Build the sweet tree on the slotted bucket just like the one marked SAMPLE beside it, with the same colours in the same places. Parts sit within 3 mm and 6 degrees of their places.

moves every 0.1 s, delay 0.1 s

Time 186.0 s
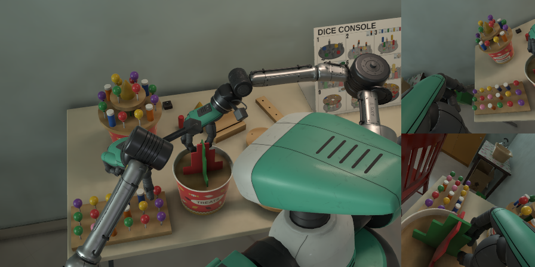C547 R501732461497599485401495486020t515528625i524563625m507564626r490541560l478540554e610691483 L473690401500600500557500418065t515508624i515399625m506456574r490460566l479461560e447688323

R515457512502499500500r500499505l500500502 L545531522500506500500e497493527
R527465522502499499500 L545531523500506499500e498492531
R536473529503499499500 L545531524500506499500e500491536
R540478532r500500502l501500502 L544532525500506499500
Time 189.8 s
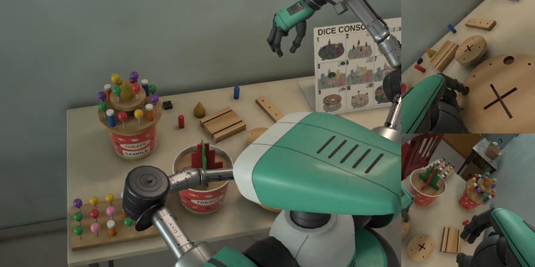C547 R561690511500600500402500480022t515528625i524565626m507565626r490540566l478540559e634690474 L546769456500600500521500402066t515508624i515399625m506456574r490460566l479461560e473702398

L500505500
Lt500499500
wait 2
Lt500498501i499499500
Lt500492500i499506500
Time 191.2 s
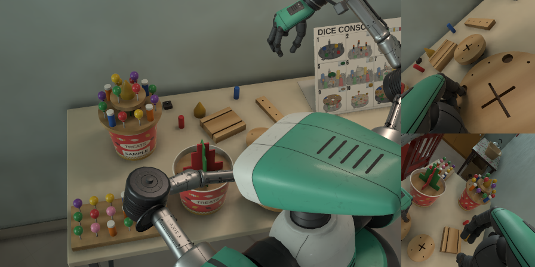C547 R561690511500600500402500480022t515528625i524565626m507565626r490540566l478540559e634691474 L546769456500600501521501402059t514505625i514406627m506456569r490460562l479461556e473703398

Lm500500497r500500497l500500498
hold
Li502536499m500500498r500502505l500499498
Li502536499r499500508
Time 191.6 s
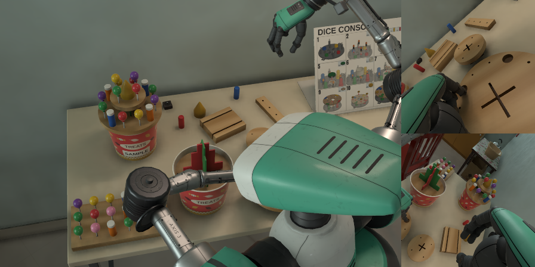C547 R561690511500600500402500480022t515528625i524565626m507565626r490540566l478540559e634691474 L546769456500600502521501402059t514505625i515406627m506456566r491461560l479460553e473703398

Li502536499r499500508
Li502536499r498499508
Li502536499r499498508
Li503536499r499498509
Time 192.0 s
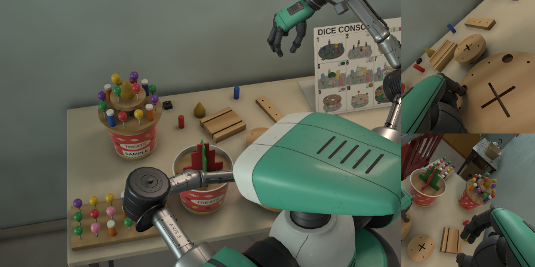C547 R561690511500600500402500480022t515528625i524565626m507565626r490540566l478540559e634690474 L546769456500600502521501402059t514505625i514406627m506456565r489461572l479460552e473703398

Lr500497509
Lr500496509
Lt502459499r500495509
hold
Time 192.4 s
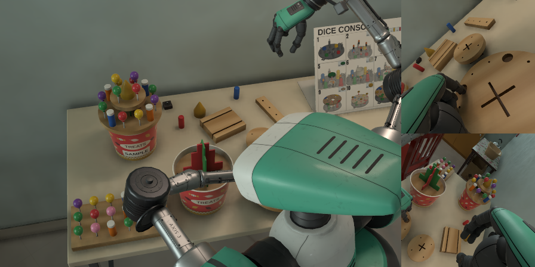C547 R561690511500600500402500480022t515528625i524565626m507565626r490540566l478540559e634691474 L546769456500600501521501402058t515504625i515405627m506456565r489457582l479460552e473703398

hold
Lr501505501
Lr500495507
Lr499493508
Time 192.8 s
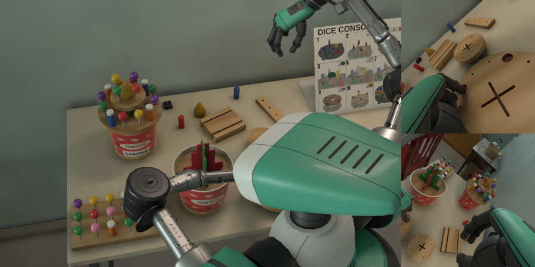C547 R561690511500600500402500480022t515528625i524565626m507565626r490540566l478540559e634690474 L546769456500600501521501402058t515504625i515405627m506456565r489457589l479460552e473703398

Lr500493508
Lr500497506
Lr500498505
Lr500498505
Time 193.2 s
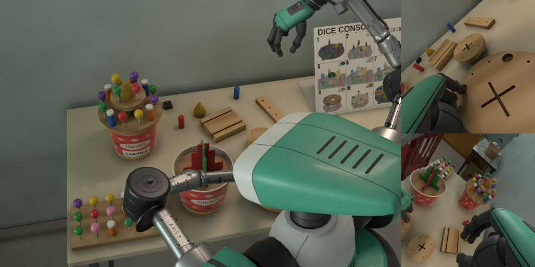C547 R561690511500600500402500480022t515528625i524565626m507565626r490540566l478540559e634690474 L546769456500600501521501402058t515504625i515405627m506456565r489449598l479460552e473703398

Lr500498505
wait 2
Lr500502503
Lr500500503
Lr500500504
Lr500498504
Lr500498504
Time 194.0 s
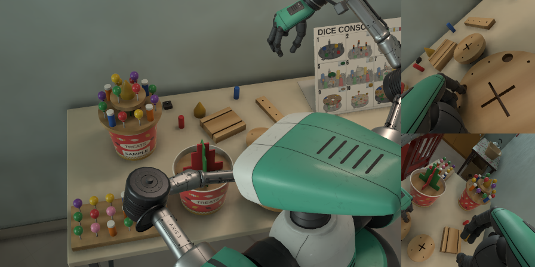C547 R561690511500600500402500480022t515528625i524565626m507565626r490540566l478540559e634690474 L546769456500600501521501402058t515504625i515405627m506456565r489446610l479460552e473703398

Lr500497504
Lr500497504
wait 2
Lr500503502
hold
Lr499503502
Lr499502502
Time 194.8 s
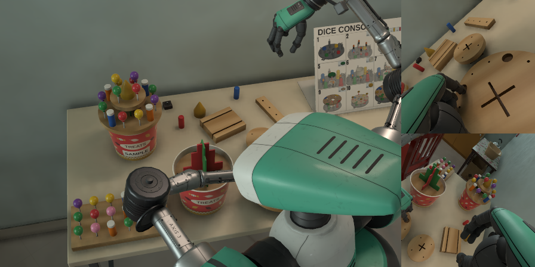C547 R561690511500600500402500480022t515528625i524565626m507565626r490540566l478540559e634690474 L546769456500600501521501402058t515504625i515406627m506456565r489445615l479460552e473703398

Lr499502502
Lr500500503
hold
hold
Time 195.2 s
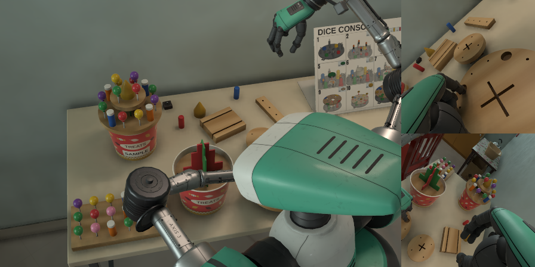C547 R561690511500600500402500480022t515528625i524565626m507565626r490540566l478540559e634690474 L545769456500600501521501402058t515504625i515406627m506456565r488448617l479460552e473703398

hold
Lr502512493
Lr502512492
Lr501512492
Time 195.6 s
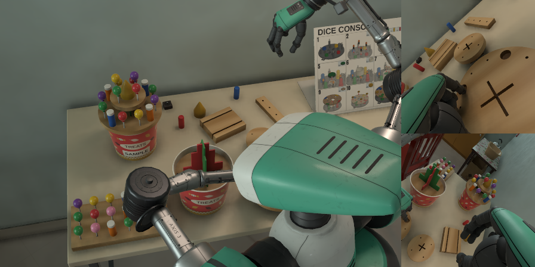C547 R561690511500600500402500480022t515528625i524565626m507565626r490540566l478540559e634690474 L545769456500600501521501402058t515504625i515406627m506456565r490455613l479460552e473703398

Lr499504497
Lr500498502
Lr499495504
hold
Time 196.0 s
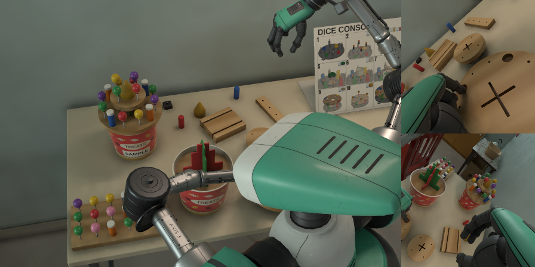C547 R561690511500600500402500480022t515528625i524565626m507565626r490540566l478540559e634690474 L546769456500600501521501402058t514504625i515405627m506456565r490460610l479460552e473703398

hold
hold
L500496500
L500488500
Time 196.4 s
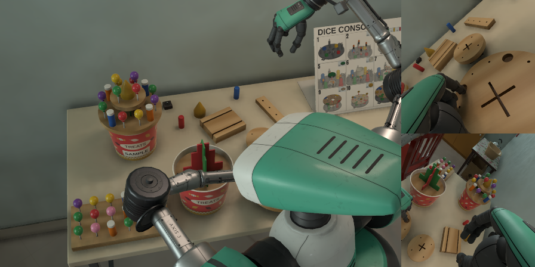C547 R561690511500600500402500480022t515528625i524565626m507565626r490540566l478540559e634691474 L546769456500600501521501402058t514504625i515405627m506456565r489457612l479460552e473703398

L500476500
L500467499e498483496
L500458499r500499501e498478495
L500454500r500498502
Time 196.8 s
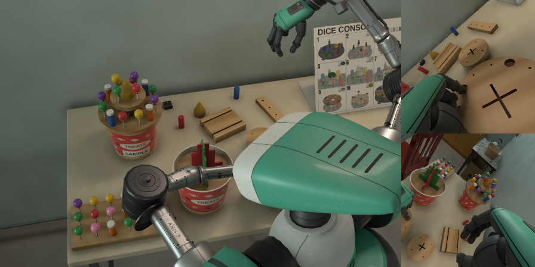C547 R561690511500600500402500480022t515528625i524565626m507565626r490540566l478540559e634690474 L546760456500600501521500402058t515504625i516405627m506456565r489457612l479460552e473697397

L500453500r500496503
L500452501r501495504
L500452500r501494505
L500453500r500494505e502481495
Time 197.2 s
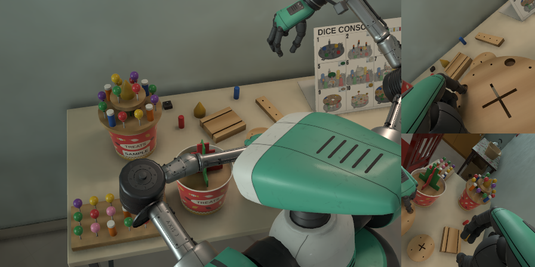C547 R561690511500600500402500480022t515528625i524565626m507565626r490540566l478540559e634691474 L545741456500600501521500402058t514503625i516405627m506456565r490457612l479460552e473690395

L499453500e503478494
L497454500500501500500
L488458499
L477464498
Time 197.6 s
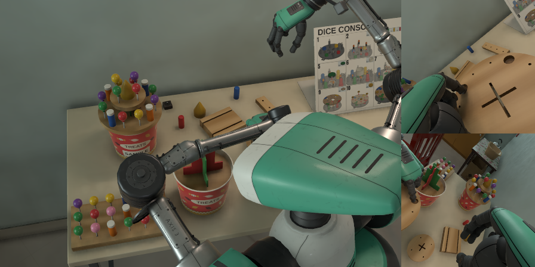C547 R561690511500600500402500480022t515528625i524565626m507565626r490540566l478540559e634691474 L545723456500600500520500402058t514503625i516405627m506456565r490456614l479460552e473682392

L465476497
L458487496
L454495496
L453496497
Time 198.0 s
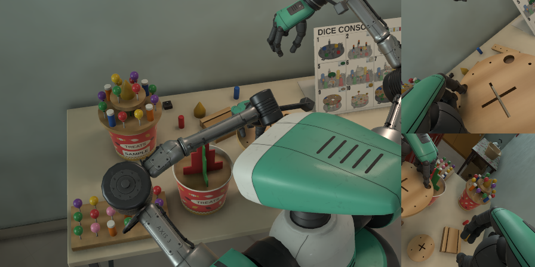C547 R561690511500600500402500480022t515528625i524565626m507565626r490540566l478540559e634691474 L530714454500600500520500402058t514503625i516405627m506456565r490455614l479460552e463684383

L454497497e475510472
L454497496e477510471
L454498496500501500500e480509471
L454497496e481510470
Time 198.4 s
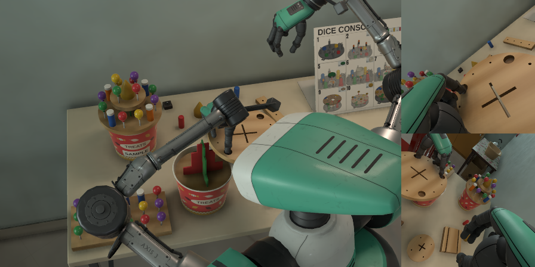C547 R561690511500600500402500480022t515528625i524565626m507565626r490540566l478540559e634690474 L512713453500600501520500402058t514503625i516405627m506456565r490455614l479460552e454688372

L455498496e484511473
L458498497e486510474
L467502498
L478504498
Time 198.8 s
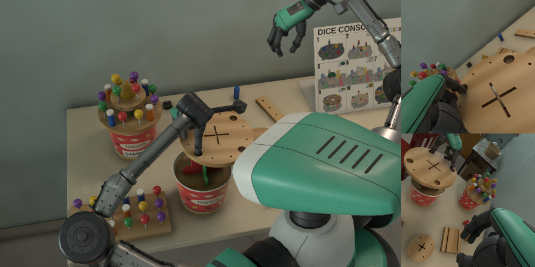C547 R561690511500600500402500480022t515528625i524565626m507565626r490540566l478540559e634691474 L494713451500600501519501402058t514503625i516405627m506456565r490455614l479460552e448692362

L490504499
hold
L500500500
hold
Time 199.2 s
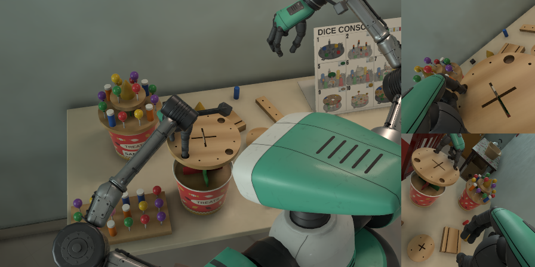C547 R561690511500600500402500480022t515528625i524565626m507565626r490540566l478540559e634691474 L490715451500600500519500402058t514503625i516405627m506456565r490455614l479460552e448693360

L500499499
L500499498500499498500
L499499496500497497500
L499499495500496496500
L499499495500496495500
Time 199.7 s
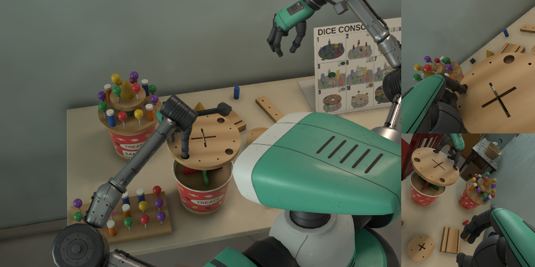C547 R561690511500600500402500480022t515528625i524565626m507565626r490540566l478540559e634691474 L490715450502600500522500402058t514503625i516405627m506456565r490455614l479460552e447693359

L499499496
L499499498500499498500
L500499499
hold
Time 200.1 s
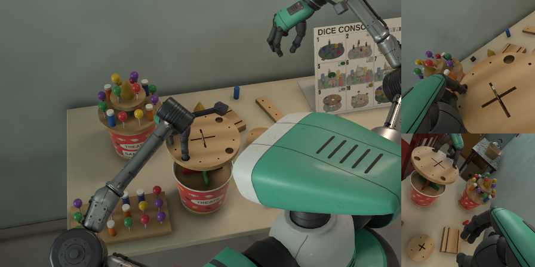C547 R561690511500600500402500480022t515528625i524565626m507565626r490540566l478540559e634691474 L489715449506600501524499403058t514503625i516405627m506456565r490455614l479460552e447694358

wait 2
L500500500
L500501500
L500503500
L500504500
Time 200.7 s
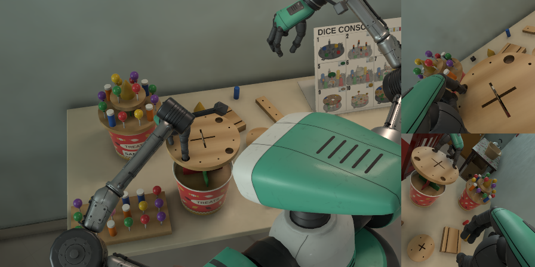C547 R561690511500600500402500480022t515528625i524565626m507565626r490540566l478540559e634691474 L489716449506600500524499403058t514503625i516405627m506456565r490455614l479460552e447694358

L501505500
L501505500
L500504499
L500504499
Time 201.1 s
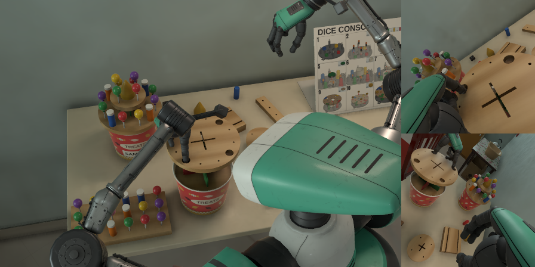C547 R561690511500600500402500480022t515528625i524565626m507565626r490540566l478540559e634691474 L490718449506600500524499403058t514503625i516405627m506456565r490455614l479460552e446696358

L500504500
L500505500
L500504500
L501504499
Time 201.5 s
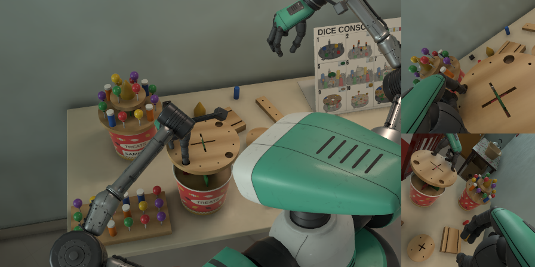C547 R561690511500600500402500480022t515528625i524565626m507565626r490540566l478540559e634691474 L489720449506600500524499403058t514503625i516405627m506456565r490455614l479460552e446697358

L501504499
L500505500
L500505500
hold
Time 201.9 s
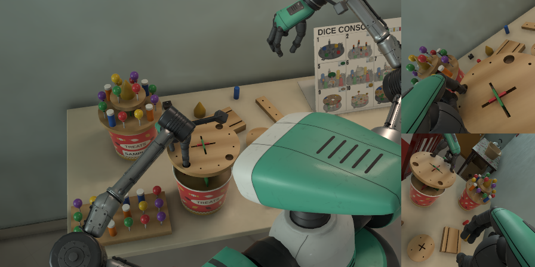C547 R561690511500600500402500480022t515528625i524565626m507565626r490540566l478540559e634691474 L490722449506600500524499403058t514503625i516405627m506456565r490455614l479460552e446698357

hold
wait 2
L499501500
L499503500499500500500
L499505499
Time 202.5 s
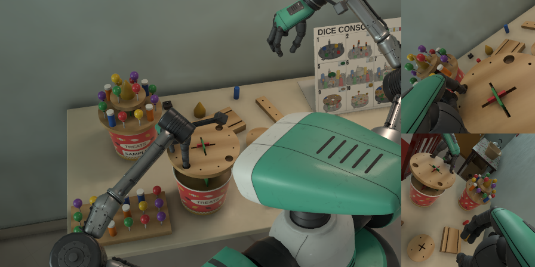C547 R561690511500600500402500480022t515528625i524565626m507565626r490540566l478540559e634691474 L489723449506600500524499403058t514503625i516405627m506456565r490455614l479460552e446698357

L500505499
L500505499
L501505500
L501505500
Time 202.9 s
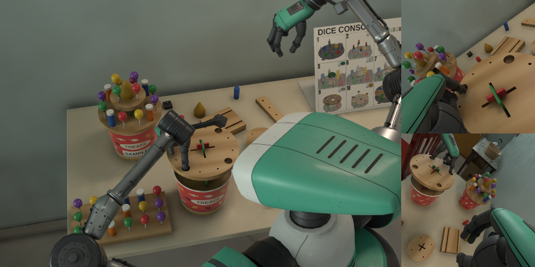C547 R561690511500600500402500480022t515528625i524565626m507565626r490540566l478540559e634691474 L489726449506600499524498403058t514503625i516405627m506456565r490455614l479460552e446699357

L501505500
L500505499
L500505499
L500505500
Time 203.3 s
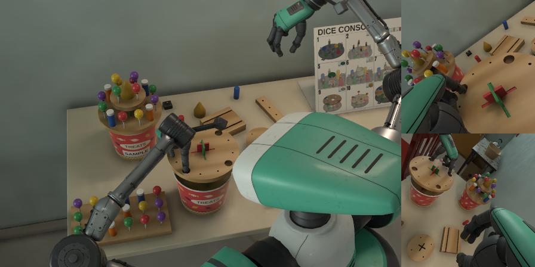C547 R561690511500600500402500480022t515528625i524565626m507565626r490540566l478540559e634691474 L489728449506600499524498403058t514503625i516405627m506456565r490455614l479460552e445700357

L500504500
L500505500e500500499
L500505499e499498496
L500505499e499500497
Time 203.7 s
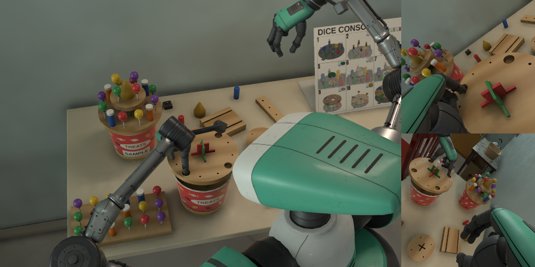C547 R561690511500600500402500480022t515528625i524565626m507565626r490540566l478540559e634691474 L489731449506600499524498403058t514503625i516405627m506456565r490455614l479460552e445700356

L500504500
L500505500
L500505500
L501505499
